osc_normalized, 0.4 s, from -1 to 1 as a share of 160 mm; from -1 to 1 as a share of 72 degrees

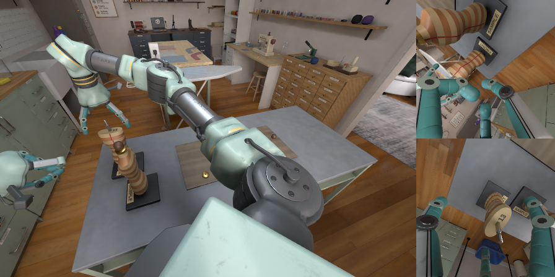R 651 -287 246, 4 -4 -100, -75 66 -5, 142, tips 0 -82 146, 71 41 147, -71 41 147. L 562 -74 243, 24 -59 -77, -29 71 -64, 9, tips 0 0 147, 17 -9 108, -16 -10 108. Base. Head -59 42. Camera 71 -73 597, 38 -63 -67, -85 -52 0

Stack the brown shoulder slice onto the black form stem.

[-0.221, -0.146, 0.104, -0.007, -0.004, 0.076, -0.73, 0.000, 0.080, -0.004, -0.069, -0.037, 0.000, 0.068, -0.034, 0.001, 0.000, 0.004, 0.000, 0.000, 0.000, 0.000, 0.87, 0.000, 0.000, 0.000, 0.000, 0.000, 0.000, 0.000, 0.000, 0.000, 0.000, 0.000, 0.000, 0.000, 0.000]
